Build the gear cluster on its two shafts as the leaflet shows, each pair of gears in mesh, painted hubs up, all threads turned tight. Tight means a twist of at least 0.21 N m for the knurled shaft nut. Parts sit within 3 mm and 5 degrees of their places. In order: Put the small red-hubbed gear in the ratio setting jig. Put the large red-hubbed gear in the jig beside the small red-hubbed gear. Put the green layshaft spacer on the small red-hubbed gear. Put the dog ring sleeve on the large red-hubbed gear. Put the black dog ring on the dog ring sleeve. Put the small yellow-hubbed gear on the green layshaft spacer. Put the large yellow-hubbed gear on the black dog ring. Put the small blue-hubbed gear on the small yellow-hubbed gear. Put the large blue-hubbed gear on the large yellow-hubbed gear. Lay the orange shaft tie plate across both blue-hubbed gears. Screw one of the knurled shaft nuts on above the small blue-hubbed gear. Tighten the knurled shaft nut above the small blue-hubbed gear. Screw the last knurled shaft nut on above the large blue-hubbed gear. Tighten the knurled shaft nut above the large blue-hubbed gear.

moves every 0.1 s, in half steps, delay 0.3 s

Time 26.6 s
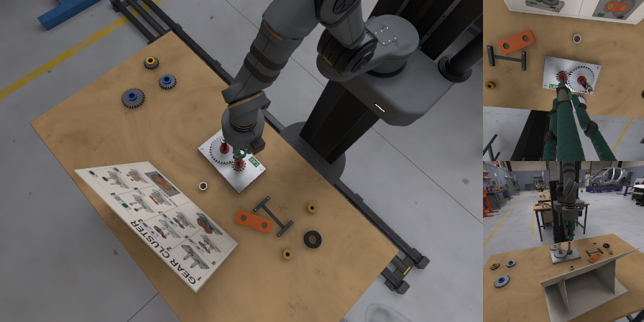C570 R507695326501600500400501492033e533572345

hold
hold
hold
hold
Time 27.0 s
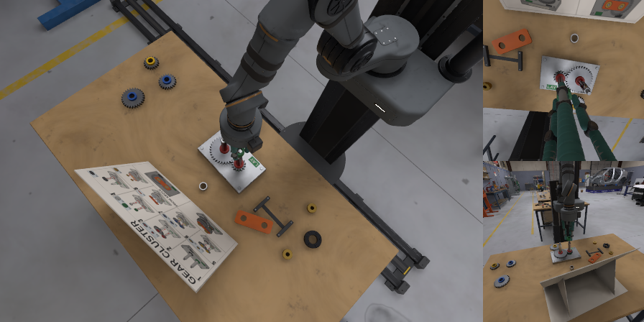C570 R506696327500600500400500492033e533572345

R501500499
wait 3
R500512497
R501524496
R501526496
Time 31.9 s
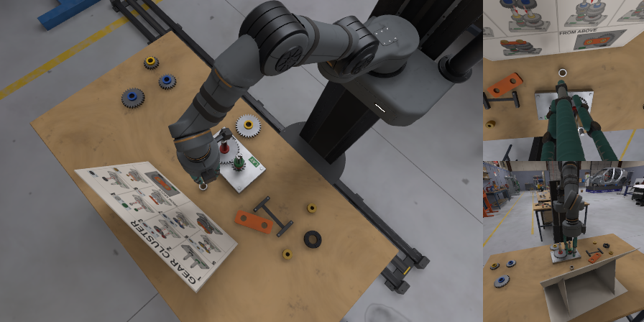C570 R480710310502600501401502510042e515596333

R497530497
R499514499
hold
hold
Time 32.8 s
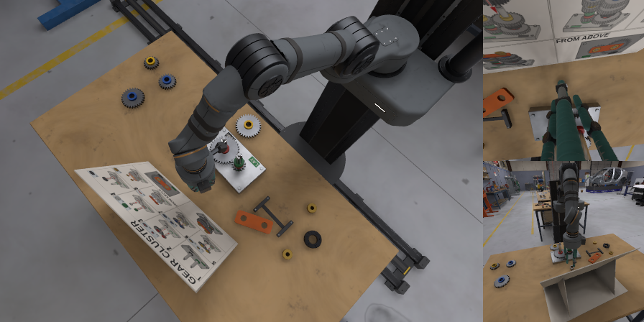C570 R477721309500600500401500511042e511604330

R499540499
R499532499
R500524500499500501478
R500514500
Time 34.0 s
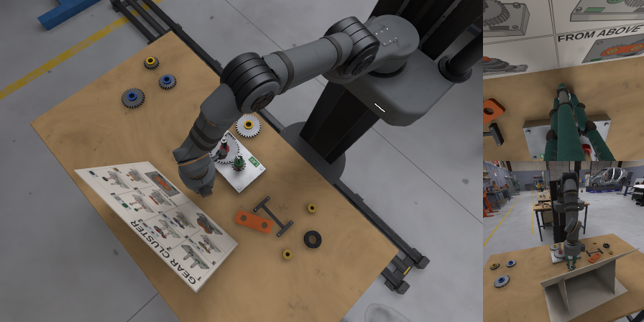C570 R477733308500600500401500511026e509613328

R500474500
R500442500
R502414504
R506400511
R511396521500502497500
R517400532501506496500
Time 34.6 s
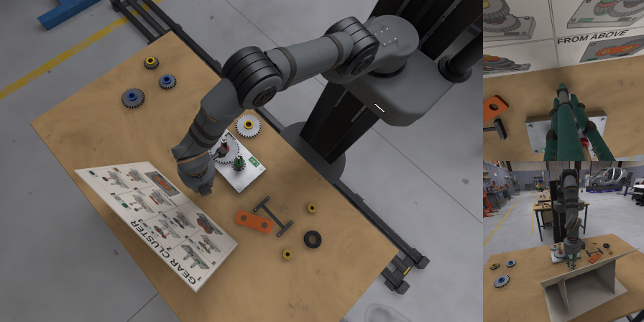C570 R477725308499600500401499511026e511604330

R528412549503510497500
R538428569501512499500
R546456584501514499500
R549480589503516497500
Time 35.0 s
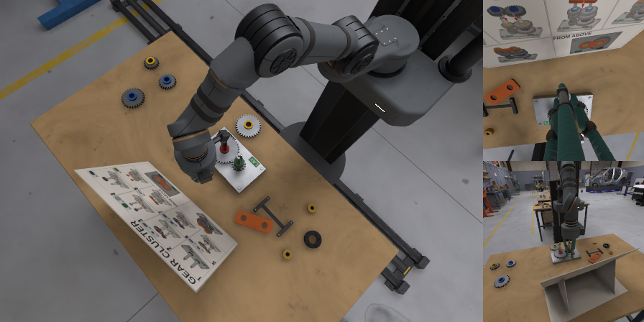C570 R480702313500600499401500514026e519587338

R544496579503516497500
R536502564501512499500
R525510544501508499500
R516514525501506499504
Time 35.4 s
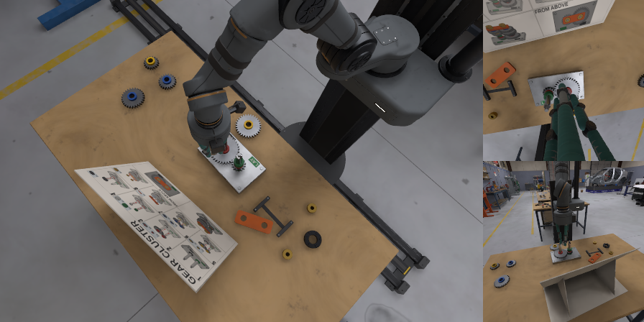C570 R490694331499600500403499525027e526575350

hold
hold
R500500500
hold
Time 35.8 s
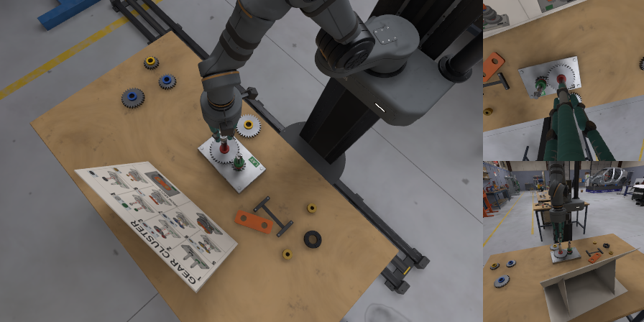C570 R495696340500600500405500530026e526574353

hold
hold
R500516500
R500530500
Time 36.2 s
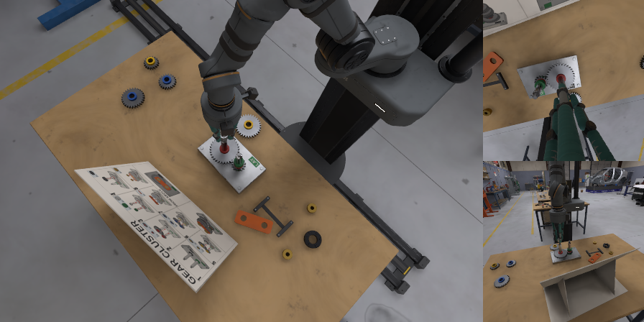C570 R495696340500600500405500530026e526574353

R500530500
R499524499
R501526499
R501532499
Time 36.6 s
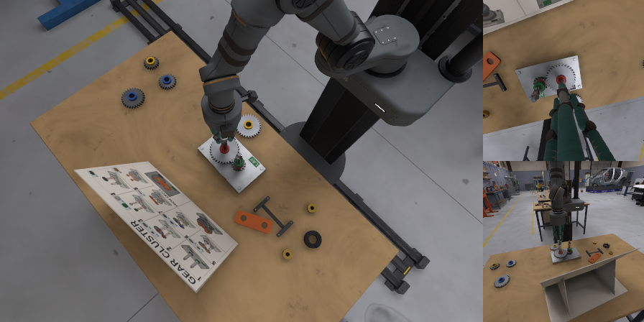C570 R495701340500600501405500530026e523577352

R500546500
R500556500
R500554500
R500546500
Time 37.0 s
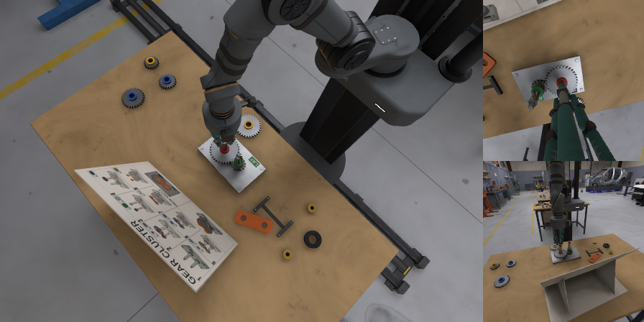C570 R495709339500600501405500530026e518582349

R500532500
R500520500
R500508500
hold
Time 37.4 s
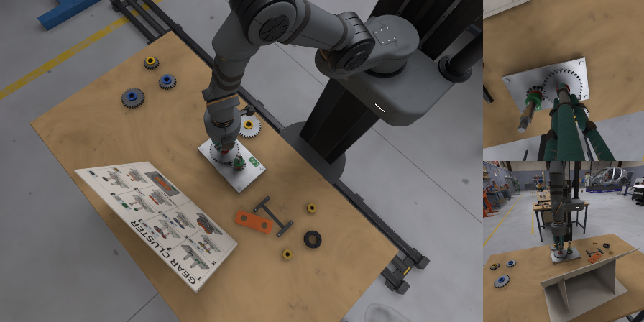C570 R495719339500600501405500530026e512589347

hold
R500502500500500500511
hold
hold
hold
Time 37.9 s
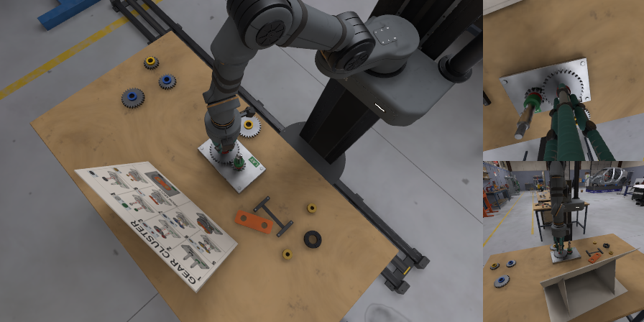C570 R495720339500600501405500530026e512590347

hold
hold
hold
hold
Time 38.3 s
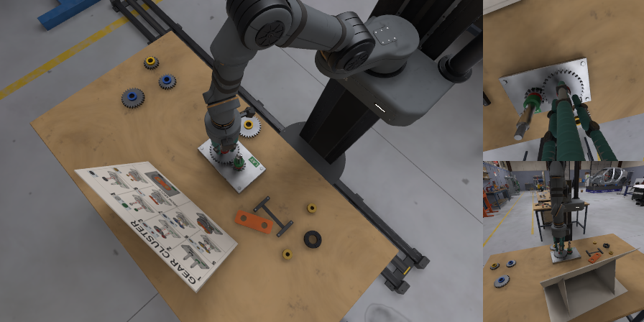C570 R495720339500600500405500530037e512590347

R500474500
R500444500
R501420501
R505406497499500499530
R523412477
R543432458501500499500
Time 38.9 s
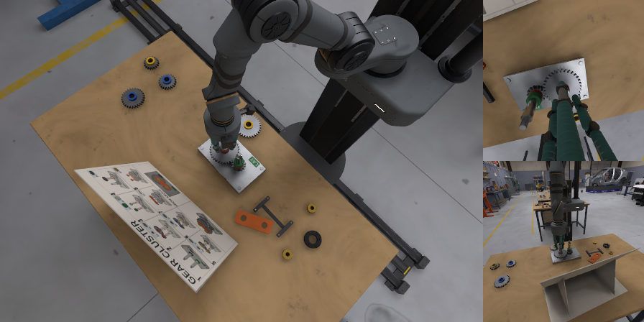C570 R495712339500600500405500530037e518582349

R561464437
R572488425
R576500423
R576502423
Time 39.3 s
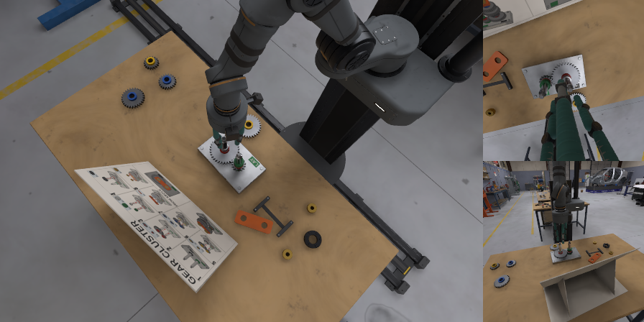C570 R501695333499600500405499530054e532572347

R576504423
R576504423
R575506425
R575510425
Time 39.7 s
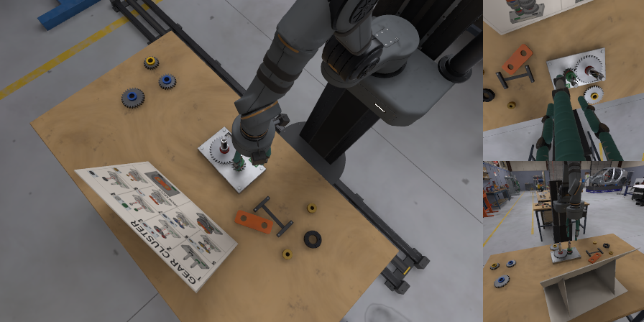C570 R517695316500600500405500530067e542571335

R573512423
R573514423
R572518425
R572524425
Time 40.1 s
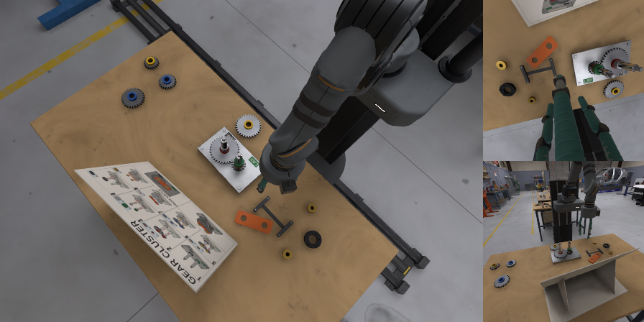C570 R534697299500600501405500530067e553572321

R572530428
R568536429
R564546434
R557554441
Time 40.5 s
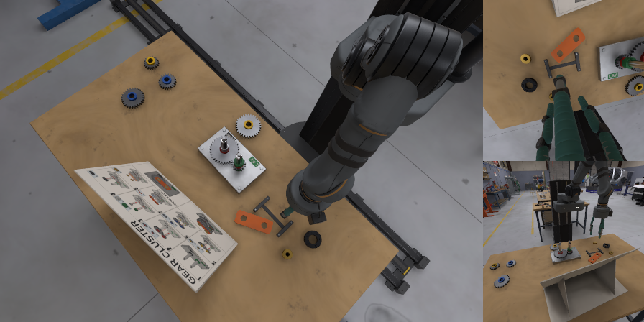C570 R550701283500600501405500530067e563577307

R545556455
R531554468
R516540482
R506526490
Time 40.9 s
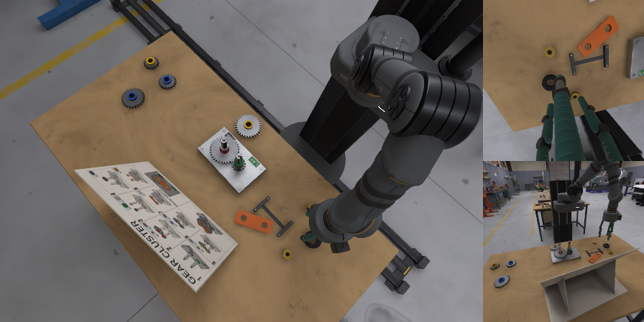C570 R564712269500600501405500530067e571587294

R503512497
R501504499
hold
hold
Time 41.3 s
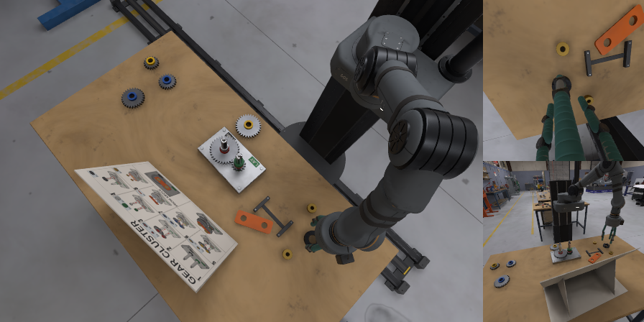C570 R567720265500600501405500530067e573593289

hold
R500518500
R500538500
R499546499
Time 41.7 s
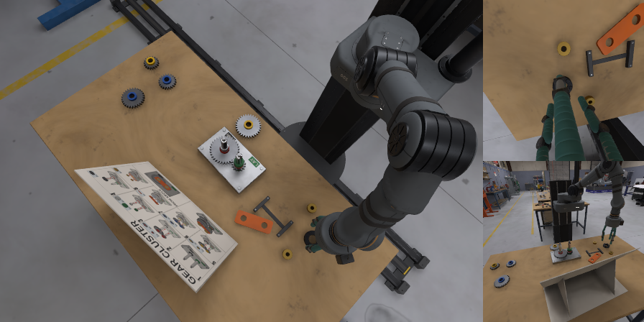C570 R567720265500600500405500530067e572593289

R500544500
R500536500
R500526500500500500479
R500516500
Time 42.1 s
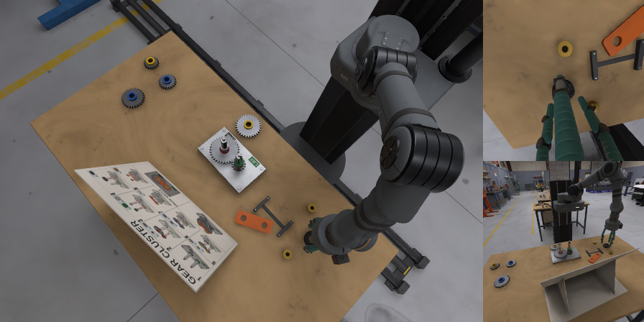C570 R567729265500600501405500530067e571600285

hold
R500502500
hold
hold
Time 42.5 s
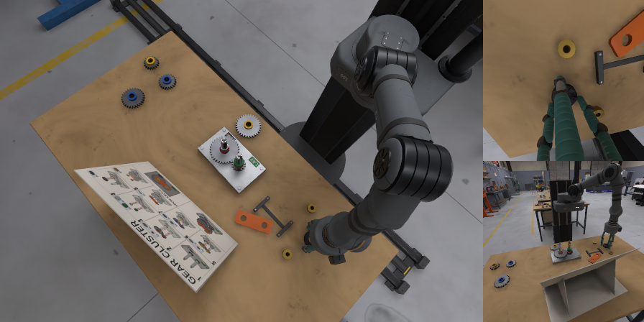C570 R567733265500600501405500530056e571604284

hold
hold
R500474500500500500504
R499444501
R491418510
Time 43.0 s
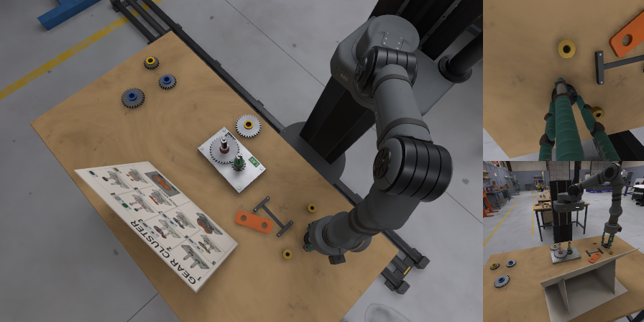C570 R567733265500600501405500530053e571604284

R480404522
R464408538500500500500
R449420551
R439436563
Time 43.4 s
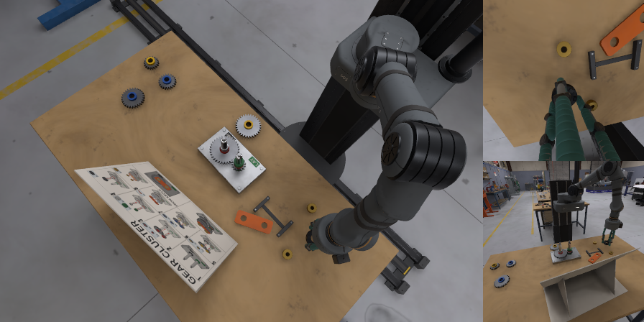C570 R566720266500600500405500530053e571590292

R433450569
R429460574
R425468575
R424476577
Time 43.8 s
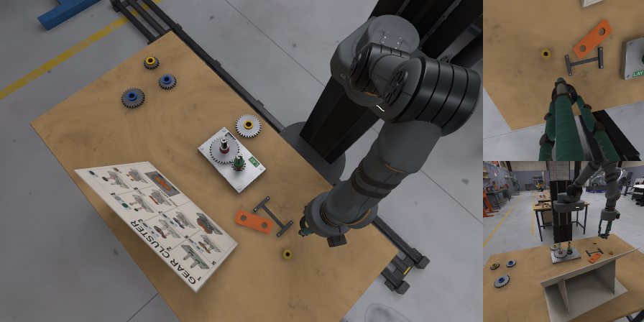C570 R554703278500600499405500530053e563577308

R425480578
R425484578
R425488578
R424492577
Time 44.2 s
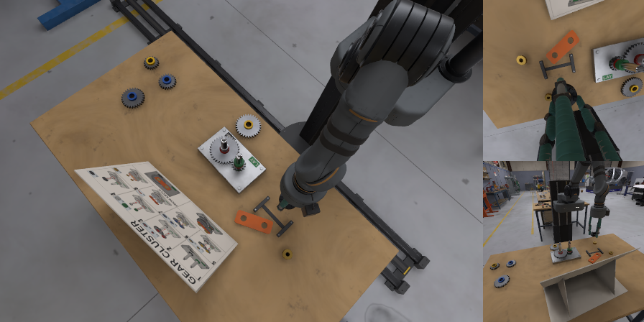C570 R538697295500600500405500530053e553572322

R424494580
R424496580
R424496577
R424498577
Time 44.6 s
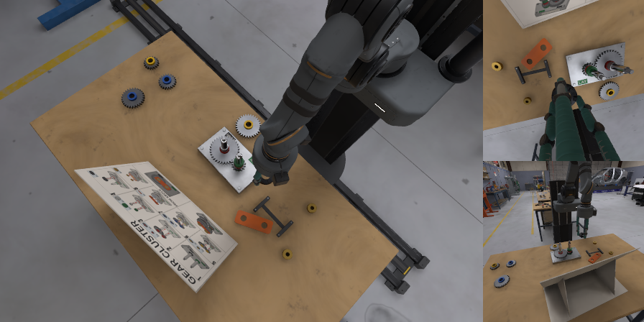C570 R522695312500600500405500530053e542570336

R428500575
R437500565
R451502553
R467508535
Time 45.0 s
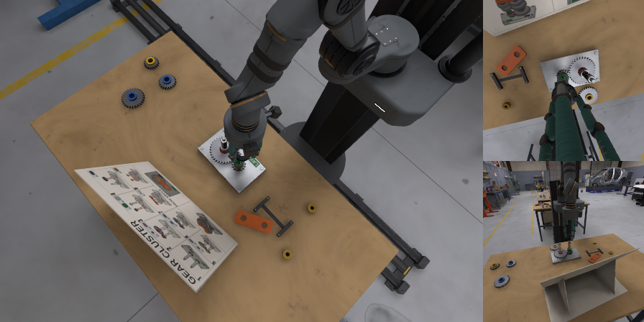C570 R505694329501600500405501530053e532572348

R481512518
R492508506
hold
hold
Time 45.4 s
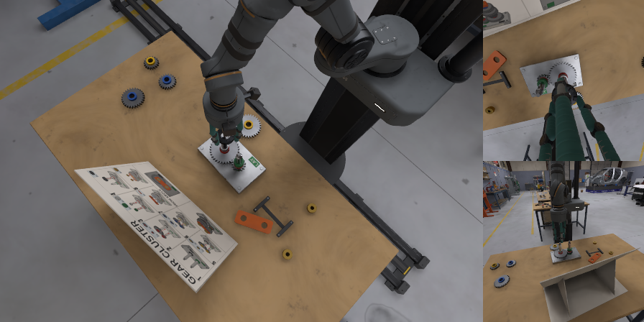C570 R495696339500600500405500530053e526574353

hold
hold
R501518499
R501536496
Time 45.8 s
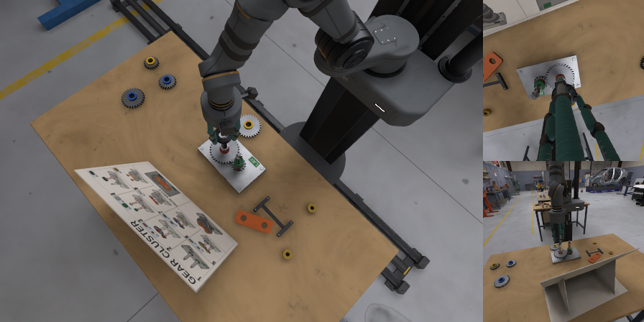C570 R495696340500600500405500530053e526574353

R501552496
R500558497
R500558500
R501552501
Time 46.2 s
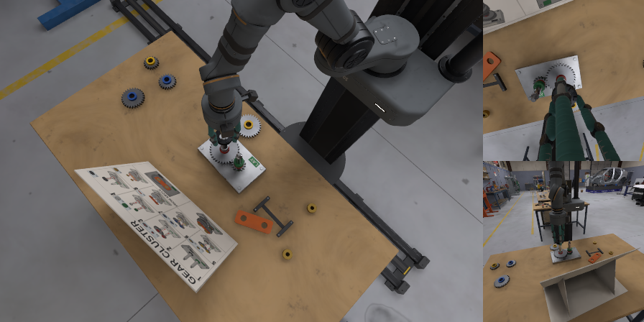C570 R495702339500600500405500530053e521578351

R501538501
R500522500
R500514500
R500510500
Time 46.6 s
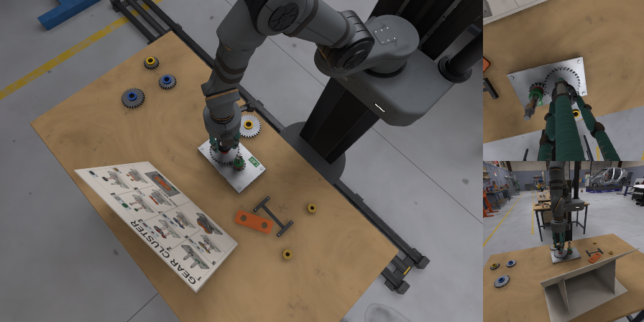C570 R495715339500600500405500530053e514586348

R500508500
hold
hold
R500504503
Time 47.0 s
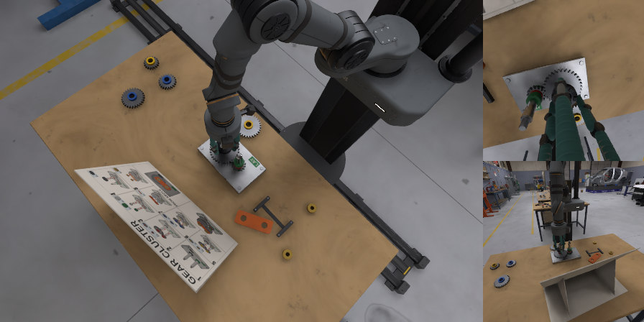C570 R495717339500600500405500530053e513588347

R500502503
R502502504
R500502506
R500504503
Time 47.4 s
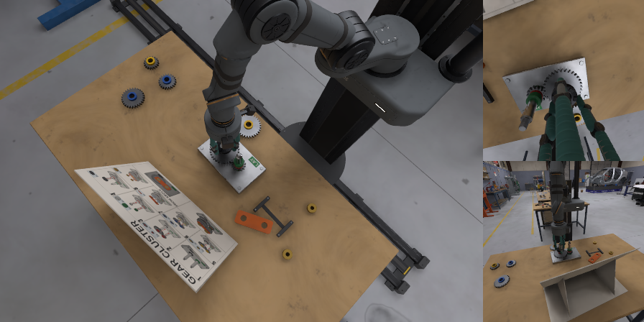C570 R495717339500600500405500530053e513588348

R500504500
hold
hold
hold
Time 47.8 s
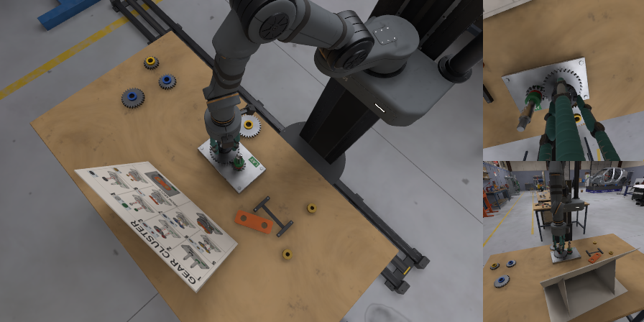C570 R495718340500600500405500530053e513588348

R501506499
R501516499
R500516497
R500512500
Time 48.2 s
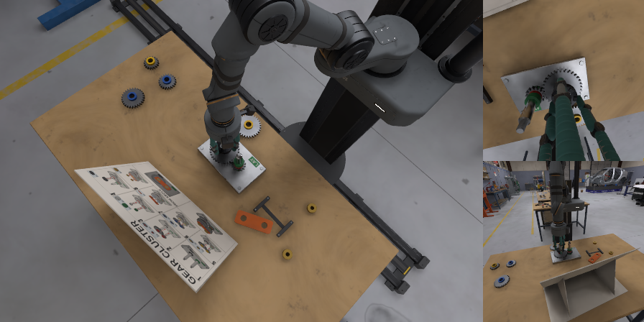C570 R495719340500600500405500530053e512589347

R500506500
hold
R500500500
hold
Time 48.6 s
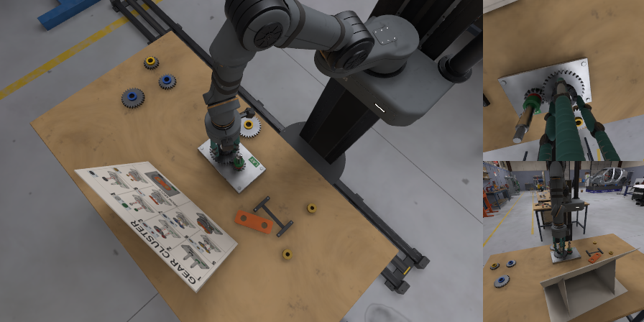C570 R495721339500600500405500530053e511591347

R500500500500500500510
R500500500500500500509
hold
hold
hold
